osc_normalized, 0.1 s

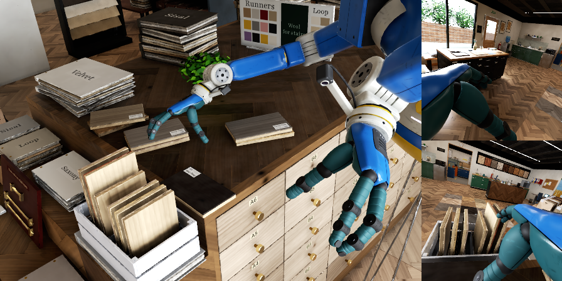R 573 -344 148, 24 49 -84, 96 -1 27, 96, tips 15 -29 113, 21 123 113, 4 123 114. L 469 295 393, 79 14 -59, 9 -99 -12, 96, tips 15 12 123, 21 -106 124, 4 -106 125. Camera 660 679 765, -15 -84 -52, -97 22 -8

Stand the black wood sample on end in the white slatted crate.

[0.015, -0.058, -0.077, -0.024, 0.039, 0.095, -1.00, 0.000, 0.000, 0.000, 0.000, 0.000, 0.000, 0.000, 0.000, 0.000, 0.000, 0.000, 0.000, 0.000, 0.000, 0.000, -1.00, 0.000, 0.000, 0.000, 0.000, 0.000, 0.000, 0.000, 0.000, 0.000]
